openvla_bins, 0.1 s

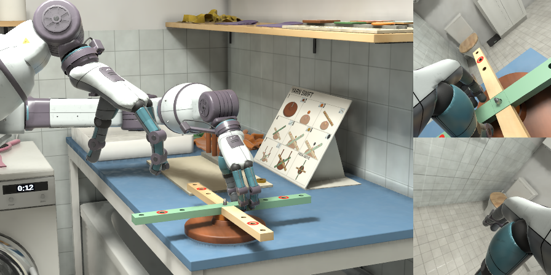R -140 35 1193, 1 98 19, 87 8 -49, 119, tips 21 -14 152, 30 130 154, 6 130 155. L 82 154 1686, 13 97 19, -36 -13 92, 43, tips 21 -26 153, 30 -90 154, 6 -90 154. Camera 547, -1 -98 -19

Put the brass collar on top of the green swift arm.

128 128 128 128 128 128 255 128 128 128 128 128 128 128 128 128 128 123 127 128 127 132 92 128 128 128 128 128 128 128 128 128
